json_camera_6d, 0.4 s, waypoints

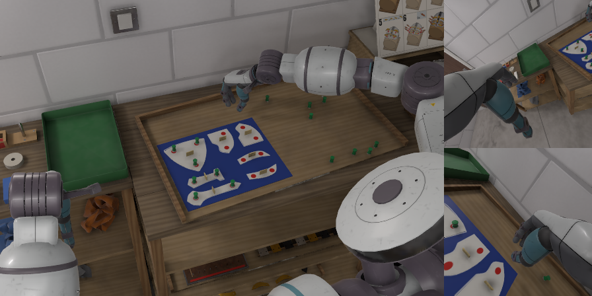R 46 -154 1722, -3 67 74, -69 -56 47, 22, tips 21 37 153, 34 79 155, 9 79 154. L -361 153 1107, -1 69 72, 45 65 -61, 119, tips 21 14 152, 30 -130 154, 6 -130 154. Base. Camera 1221, 1 -69 -72
{"right": {"position": [0.046, -0.154, 1.722], "rotation": [-0.724, 0.497, -0.479, -0.689, -0.555, 0.465], "gripper": 0.022, "thumb": [0.021, 0.037, 0.153], "index": [0.034, 0.079, 0.155], "middle": [0.009, 0.079, 0.154]}, "left": {"position": [-0.361, 0.153, 1.107], "rotation": [0.893, -0.320, 0.318, 0.451, 0.651, -0.611], "gripper": 0.119, "thumb": [0.021, 0.014, 0.152], "index": [0.030, -0.130, 0.154], "middle": [0.006, -0.130, 0.154]}, "base": [0.000, 0.000, 0.000]}

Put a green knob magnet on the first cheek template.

{"right": {"position": [0.166, -0.215, 1.797], "rotation": [-0.725, 0.497, -0.477, -0.688, -0.555, 0.467], "gripper": 0.022, "thumb": [0.022, 0.037, 0.153], "index": [0.034, 0.079, 0.155], "middle": [0.009, 0.079, 0.154]}, "left": {"position": [-0.361, 0.153, 1.107], "rotation": [0.892, -0.319, 0.319, 0.451, 0.650, -0.612], "gripper": 0.119, "thumb": [0.021, 0.014, 0.152], "index": [0.030, -0.130, 0.154], "middle": [0.006, -0.130, 0.154]}, "base": [0.000, 0.000, 0.000]}
